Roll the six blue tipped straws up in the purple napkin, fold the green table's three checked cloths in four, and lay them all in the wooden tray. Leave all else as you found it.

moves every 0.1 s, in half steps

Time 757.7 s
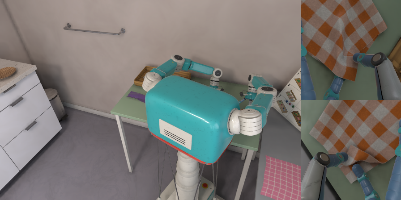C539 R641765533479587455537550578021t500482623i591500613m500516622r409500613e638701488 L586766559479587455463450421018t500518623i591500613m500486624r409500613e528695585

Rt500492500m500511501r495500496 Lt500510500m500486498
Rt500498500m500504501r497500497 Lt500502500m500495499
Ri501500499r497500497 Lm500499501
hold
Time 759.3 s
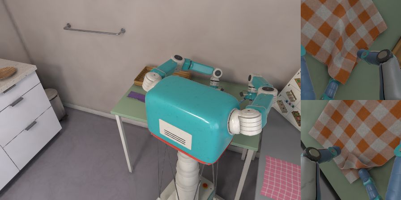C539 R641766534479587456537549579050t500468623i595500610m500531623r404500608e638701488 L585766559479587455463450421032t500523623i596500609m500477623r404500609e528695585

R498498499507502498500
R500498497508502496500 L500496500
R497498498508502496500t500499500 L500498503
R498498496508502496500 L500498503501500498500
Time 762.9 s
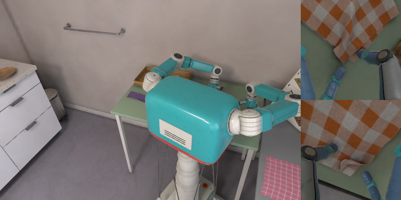C539 R641768534504600507556492582059t500464623i595500610m500537623r404500608e661697463 L588765567483592464461460417032t500523623i596500609m500477623r404500609e528692586

R511498506501510498500 L501492508504500498500
R512498504500510500500 L501492508504500498500
R514498505501508498500 L501492508504500498500
R512496504501508498500 L499492507504500498500
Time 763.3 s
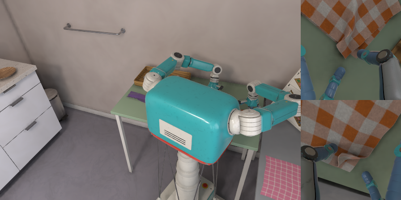C539 R644768535506600507562491578059t500464623i595500610m500537623r404500608e660697463 L588764569484593466460463416032t500523623i596500609m500477623r404500609e528690586

R512496504500510500500 L499490507504500498500
R514496505500510500500 L501490508506500499500
R512498504501508498500 L502492507506500499500
R512498504503508500500 L501492506504500498500
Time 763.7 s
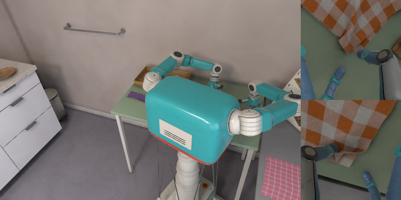C539 R647768536507600507567490574059t500464623i595500610m500537623r404500608e660697464 L589763571485594470460466415032t500523623i596500609m500477623r404500609e528689586

R511498506503508500500 L499490507505500496500
R514496508500508500500 L501486508505500496500
R518494509 L502482507504502498500
R520494510 L504478505504502498500
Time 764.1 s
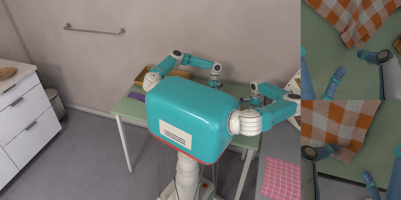C539 R651768538507600507570490570059t500464623i595500610m500537623r404500608e660697464 L589760573487595473459470414032t500523623i596500609m500477623r404500609e527687587

R521496512501500498500 L502476504505502496500
R521496512e495494509 L501474506505502496500
R521494512 L501474506504502498500
R521492512 L502476504504502498500
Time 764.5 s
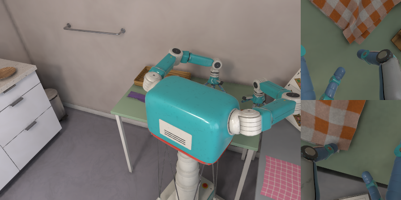C539 R656767541507599507570490570059t500464623i595500610m500537623r404500608e659697466 L590755574489597476457474414032t500523623i596500609m500477623r404500609e526683587

R518490509 L502476504504504498500
R511482506 L502474501504504498500
R508476503 L501472498502502497500
R506472502 L501474498502502497500
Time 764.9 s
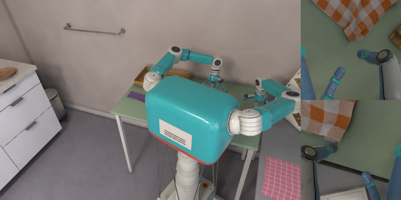C539 R659764542507599507570490570059t500464623i595500610m500537623r404500608e658696467 L591750575490597479455477414032t500523623i596500609m500477623r404500609e525680587

R503472502 L501476498504504498500
R502482501 L500484497
L500492497501500498500
hold
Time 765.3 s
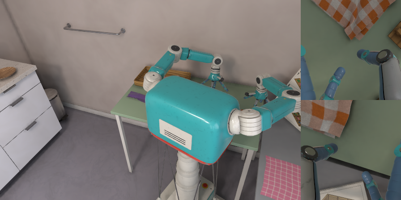C539 R659761543507599507570490571059t500464623i595500610m500537623r404500608e658694467 L591748575491598481453479414032t500523623i596500609m500477623r404500609e525678588

hold
R500486500 L500488497501502498500
R502474501 L500478497
R503472502 L501474498504502498500
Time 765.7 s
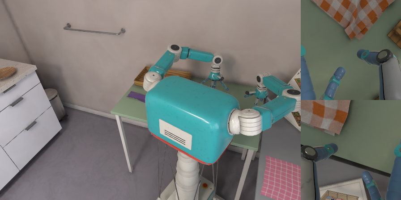C539 R660759543507599507570490571059t500464623i595500610m500537623r404500608e658693467 L591746575492598481452480414032t500523623i596500609m500477623r404500609e525677588

R502476501 L501478498504502498500
R502480501 L500482497
R502486501 L498486499501502498500e501486498
R500490500
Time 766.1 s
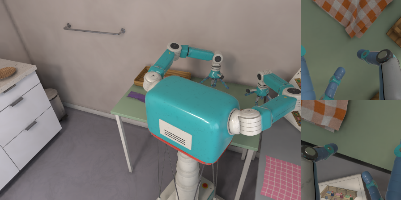C539 R660755544507599507570490571059t500464623i595500610m500537623r404500608e658691468 L591742575493598484451482415032t500523623i596500609m500477623r404500609e524674587

hold
hold
hold
R495496494500496500500t500509500i501500499m500491500 L489494507503504500500t500498499m500503499
R489494491499490502500t500512500m500488500 L479492517503510500500t500493497i499500501m500510496r501500501
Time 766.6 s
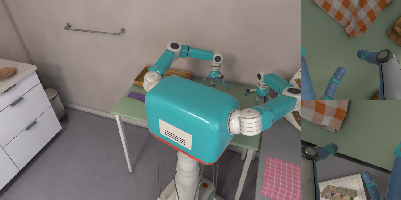C539 R660755543507599507569490571056t500466623i595500610m500535623r404500608e659691467 L591742575493599484450483415031t500522623i596500609m500478623r404500609e524673588

R483490487497484500500t500512500m500488500 L469490527502516497500t500498499i499500500m500504499r500500499
R476488482497478500500t500505499m500492498r501500501 L459490537502520497500t500494498i498500501m500509496r502500501
R473486479497474500500t500503500m500496500r499500500 L451490543504522495500t500504502i501500499m500496502r499500499
R472486478496472502500t500505499m500493498r501500501 L446488547504526495500t500503502i502500498r498500498
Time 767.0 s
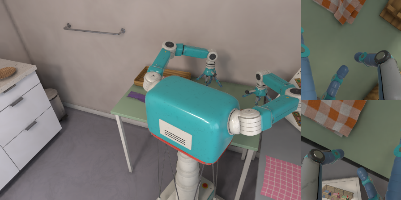C539 R655753540506600507557491582033t500477623i594500610m500523623r404500608e660690465 L583740584493599487438486423019t500517621i592500612m500485620r408500612e515672591

R469486478496470502500t500510496i499500501m500486495r504500504e507486488 L443486547505526496500i502500498r498500498
R469486478496470502500t500499500i503500498m500501500r500500499 L444486550505526496500i503500497r497500497
R470484477496472502500m500505502r498500498 L445488548504526495500
R470484477496472502500i502500498 L446488550504526495500i506500495r495500495e444488507
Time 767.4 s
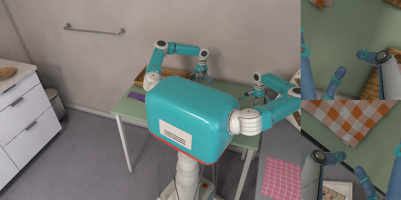C539 R649750535503600505538495592027t500479622i595500610m500519622r405500610e662687462 L571738595494600492423491437028t500521623i592500612m500480623r408500612e502671595

R470484477496470502500i502500498 L445488548505526496500
R470486477496470502500 L446486547505526496500i503500497r497500497
R469486478497472500500 L445486548505526496500r497500497
R469486478497472500500 L445486551505526494500i501500499
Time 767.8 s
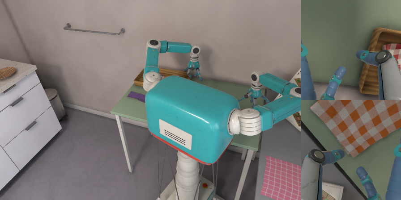C539 R643748531502600503519497598032t500477623i594500610m500522623r404500608e663685460 L561736605496600496413494451028t500521623i595500610m500479623r407500612e490669596

R472486478496472502500 L446488550505526494500i502500498
R470486480496472502500 L445490548505526496500i502500498
R466490481499470502500 L442496546504526498500i503500497r495500495
R465496483499470502500 L439502546503526500500i502500498e455498493
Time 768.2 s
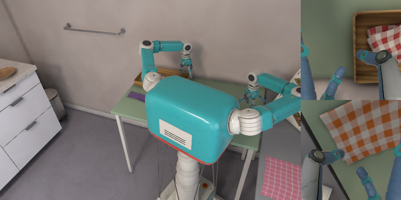C539 R636746527501600501497499600032t500477623i594500610m500522623r404500608e663684459 L549734616499600499405499470028t500521623i593500611m500479623r408500612e479669596

R464502485498472499500 L439510543503528500500r497500497e462498493
R461506488498470499500 L438514541502528501500r497500497
R461508492500470500500 L435520538500526503500i502500498
R461510492500472500500 L434520540500526500500
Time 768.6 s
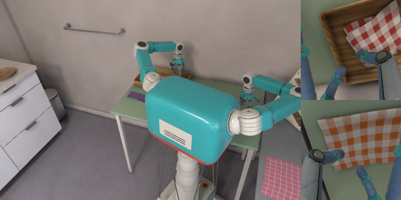C539 R627747524501600500471500596032t500477623i594500610m500522623r404500608e662685461 L533738628498600500400498493028t500521623i593500612m500479623r408500612e471670594

R460510489501472498500e493502512 L435520541502528501500
R460508489503470500500e494502511 L435520541502528501500i502500498
R461508492502470501500e494506511 L434522540500528503500
R459510491500472500500e492504517 L434522540500528503500i504500496
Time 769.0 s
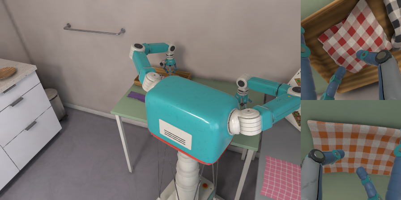C539 R619750522501600502451499587032t500477623i594500610m500522623r404500608e661686464 L519743637497600501401497514028t500521623i591500613m500479623r408500612e465672593

R459508491501472498500e492502517 L435520541502526501500
R462508491501472498500e491510515 L435520538502526501500
R463506492501472498500e492506514 L439516536502526501500
R466508491500476500500 L447518532500522503500
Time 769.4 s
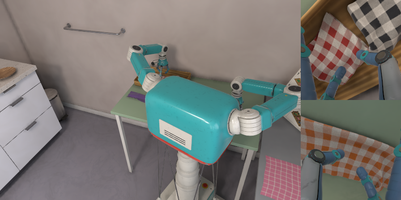C539 R611752521502600503435499576032t500477623i594500610m500522623r404500608e659687467 L507748645497600502405496531028t500521623i592500612m500479623r408500612e461675592

R475506493500482500500 L460514525500518503500
R482502497500486500500 L472506516502512501500
R492500497 L484502508502506501500
R497498498
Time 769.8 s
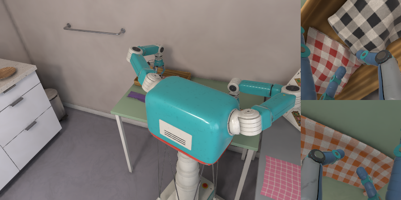C539 R606753520502600503426499567032t500477623i594500610m500522623r404500608e658688469 L499751651495600502410495542028t500521623i592500612m500479623r408500612e461677592

hold
hold
L498498499
L496502499
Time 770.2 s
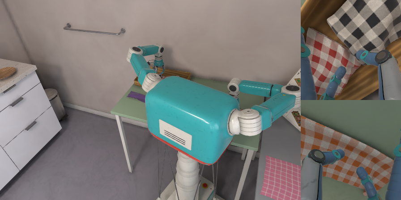C539 R606753520501600503426499567032t500477623i594500610m500522623r404500608e658688469 L499751651495600502410495542028t500521623i592500612m500479623r408500612e461677592

L496508499
L496508499501502498500
L496508499
L494508501
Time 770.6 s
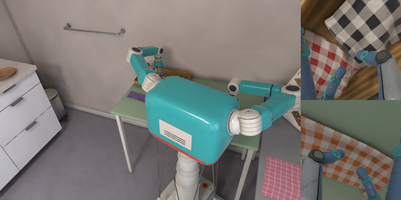C539 R606753520501600503426499567032t500477623i594500610m500522623r404500608e658688469 L498754651496600503410495543028t500521623i592500612m500479623r408500612e460678592

L496508499
L497508500500502500500
L497508500
L496508499
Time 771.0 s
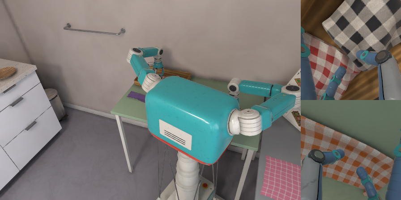C539 R606753520501600503426499567032t500477623i594500610m500522623r404500608e658688469 L497756651496600503410495544028t500521623i592500612m500479623r408500612e460679593

L496508499
R498498499 L496508499
L497508500
L497508500500502500500
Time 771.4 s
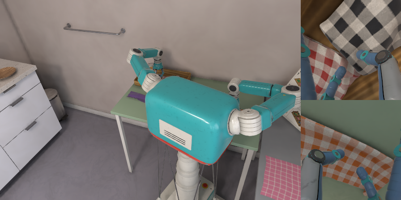C539 R606754520501600503426499567032t500477623i594500610m500522623r404500608e658688469 L497758651496600503410495544028t500521623i592500612m500479623r408500612e461681593

L497508500
L496508499
L496508499e504498501
L497508500
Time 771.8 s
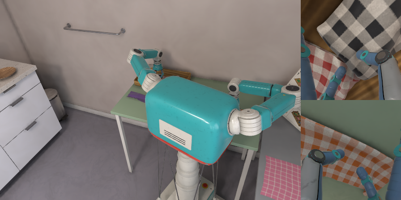C539 R606753520501600503426499567032t500477623i594500610m500522623r404500608e658688469 L496761652496600503411495545028t500521623i592500612m500479623r408500612e461681593

L500508500
L498508499
L496508499
L497508500
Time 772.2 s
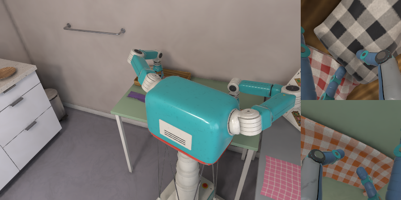C539 R606754520501600503426499567032t500477623i594500610m500522623r404500608e658688469 L496763652496600503411495545028t500521623i592500612m500479623r408500612e462682593

L498508499
L498508499
L498508499
L498508499
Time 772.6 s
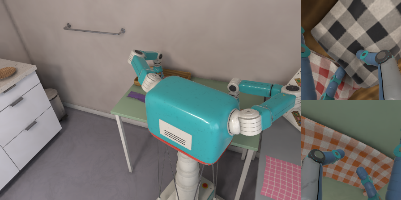C539 R606754520501600503426499567032t500477623i594500610m500522623r404500608e658688469 L496766652496600503411495545028t500521623i592500612m500479623r408500612e462683594

L500508500
hold
L500498497
hold
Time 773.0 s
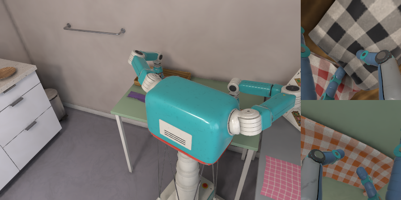C539 R606754520501600503426499567032t500477623i594500610m500522623r404500608e658688469 L496767652496600503411495545028t500521623i592500612m500479623r408500612e463684594

hold
L495498504500502500500
L492500507
L491500505
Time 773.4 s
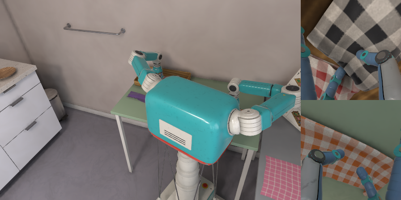C539 R606754520501600503426499567032t500477623i594500610m500522623r404500608e658688469 L495767652496600503411495546028t500521623i592500612m500479623r408500612e463685594

L491498505499500502500
hold
hold
L498498499
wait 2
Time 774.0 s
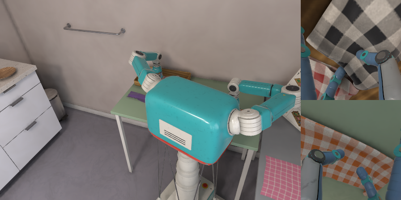C539 R606754520501600503426499567032t500477623i594500610m500522623r404500608e658688469 L494767653495600502411495546028t500521623i592500612m500479623r408500612e463685594

L498500499
hold
L498500499
L500500500
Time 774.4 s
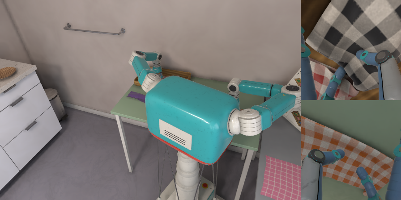C539 R606754520501600503426499567032t500477623i594500610m500522623r404500608e658688469 L494768653495600502411495546028t500521623i592500612m500479623r408500612e463686594

L500502500
hold
L498500499
L498500499
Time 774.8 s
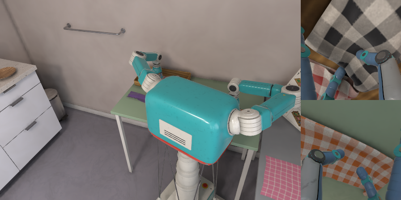C539 R606754520501600503426499567032t500477623i594500610m500522623r404500608e658688469 L494769653495600502411495546028t500521623i592500612m500479623r408500612e464686594

L498502499
hold
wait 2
L500500497
hold
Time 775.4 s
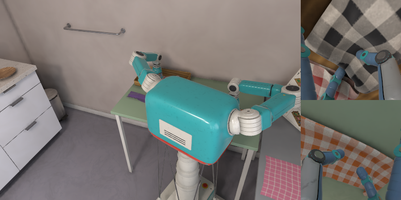C539 R606754520501600503426499567032t500477623i594500610m500522623r404500608e658688469 L494769653495600502411495546028t500521623i592500612m500479623r408500612e464686594

L498500499
hold
L500500500
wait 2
Lt500501500
hold
L498500499t500496500m500504500
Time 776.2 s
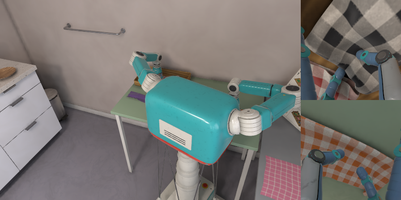C539 R606754520501600503426499567032t500477623i594500610m500522623r404500608e658688469 L494770653495600502411494546028t500521623i592500612m500480623r408500612e464687594

L496500499
L494498501t500496500m500505500
L494500501t500496500m500505500
L496500502t500496500m500505500
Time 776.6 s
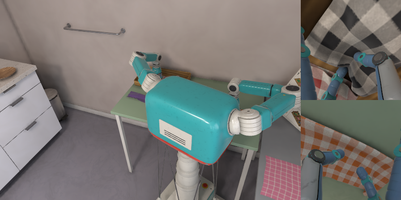C539 R606754520501600503426499567032t500477623i594500610m500522623r404500608e658688469 L493770654495600502411494546017t500515623i592500612m500484623r408500612e464687594

L496500502t500496501m500505500
L496502499t500496501m500506500
Lt500495500m500506499
L498502499t500495500m500507499
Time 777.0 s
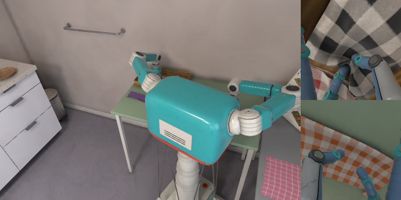C539 R606754520501600503426499567032t500477623i594500610m500522623r404500608e658688469 L492770654495600502411494546008t500510623i592500612m500489624r408500612e464687594

Lt500494499m500507499
Lt500495500m500507499
Lt500500499m500508499
Lt500491495m500514492r497500497
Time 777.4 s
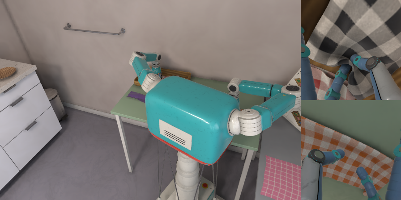C539 R606754520501600503426499567032t500477623i594500610m500522623r404500608e658688469 L492769654495600502411494546004t500509624i592500612m500491626r408500612e464687594

Lt500478485i502500499m500532475r499500499
Lt500468474i499500501m500541456r501500501
Lt500467471i496500503m500542452r503500503
L498502499i494500504r504500503
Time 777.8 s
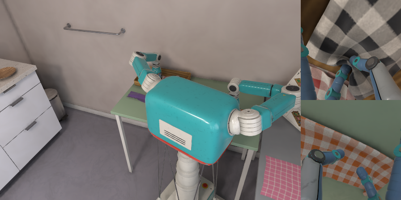C539 R606754520501600503426499567032t500477623i594500610m500522623r404500608e658688469 L492769654495600502411495546000t500506623i590500614m500493624r410500614e464687594

Li495500504r504500503
Li494500504r504500503
L498496499t500471475i494500504m500540459
L497492500t500472478i497500502m500538463
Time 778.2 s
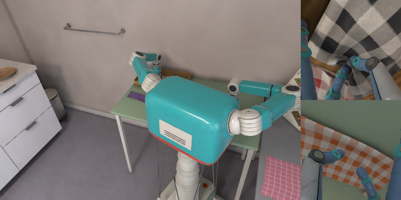C539 R606754520501600503426499567032t500477623i594500610m500522623r404500608e658688469 L492769654495600502411495546000t500506623i584500618m500493624r414500617e464687594

L497484500502500501500t500474480i498500501m500536466
L497474500503500502500t500475481m500535468
L496466502504500505500t500476482i499500501m500534470
L495462504504500505500i498500501
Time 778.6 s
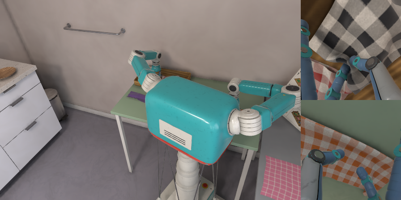C539 R606754520501600503426499567032t500477623i594500610m500522623r404500608e658688469 L492764655492600504411491546000t500507623i583500619m500493624r415500618e463684594

L492462504502498507500t500476483i499500501m500533471
L492462504504498508500t500477483i501500500m500533472
L492462504504500508500i501500499
L489460504504498508500i502500498
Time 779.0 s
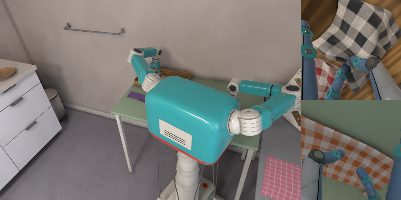C539 R606754520501600503426499567032t500477623i594500610m500522623r404500608e658688469 L490756656486599507412485544000t500507623i581500620m500493624r415500618e462680593

L488462506505498509500t500477484m500532473
L488464506505498509500
L485464506505498509500
L484464508505498509500
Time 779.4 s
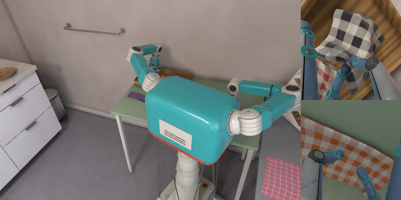C539 R606754520501600503426499567032t500477623i594500610m500522623r404500608e658688469 L487749658480597511412478542000t500507623i580500620m500493624r415500618e461677593

L482464507505498509500
L481466508505498509500
L481466508505498509500
L481468508505498509500
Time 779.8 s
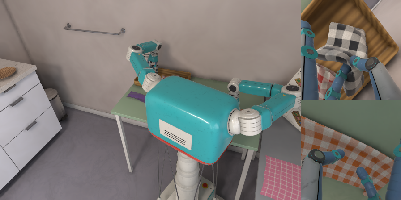C539 R606754520501600503426499567032t500477623i594500610m500522623r404500608e658688469 L483742660473595514413470540000t500507623i580500620m500493624r415500618e460674592

L478468508504498508500
L477468510504498508500
L477468510505498506500e501484498
L480468510505498506500
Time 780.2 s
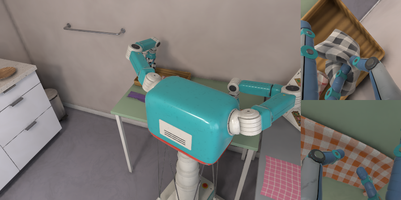C539 R606754520501600503426499567032t500477623i594500610m500522623r404500608e658688469 L479735662468593517415464537000t500507623i580500620m500493624r415500618e460672591

L481468508505498506500
L478468508505498506500
L477468510504500508500
L478468508504500508500
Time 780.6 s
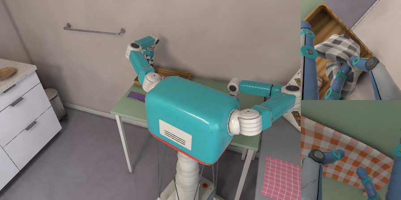C539 R606754520501600503426499567032t500477623i594500610m500522623r404500608e658688469 L474728665462590520417457535000t500507623i580500620m500493624r415500618e460670591

L480468510505500506500
L477468510505500506500
L478470508504500505500
L481472508504500505500
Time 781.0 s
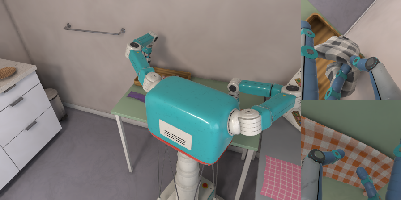C539 R606754520501600503426499567032t500477623i594500610m500522623r404500608e658688469 L469722667458588523419453534000t500507623i580500620m500493624r415500618e459668590

L485476506505500504500
L489480504503500502500
L493486502
hold
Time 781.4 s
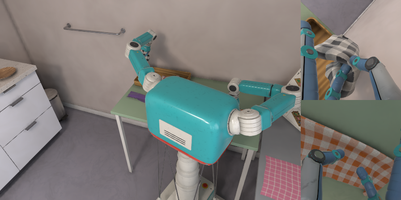C539 R606754520501600503426499567032t500477623i594500610m500522623r404500608e658688469 L467718669457587524419451533000t500507623i580500620m500493624r415500618e459667590

hold
L498498499
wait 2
L498498499500500497500
L501498498501502493500
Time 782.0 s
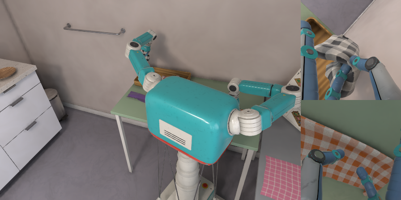C539 R606754520501600503426499567032t500477623i594500610m500522623r404500608e658688469 L467719669457587524419451533000t500507623i580500620m500493624r415500618e459667590

L501496498500502490500
L501496498500502487500
L501496498499502484500
L502498497499502482500
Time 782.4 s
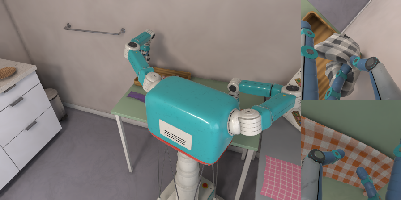C539 R606754520501600503426499567032t500477623i594500610m500522623r404500608e658688469 L468719669466591524416459535000t500507623i580500620m500493624r415500618e457667589

L502498497499504482500
L501498498499504482500
L500498497499502482500
L502498497501502483500
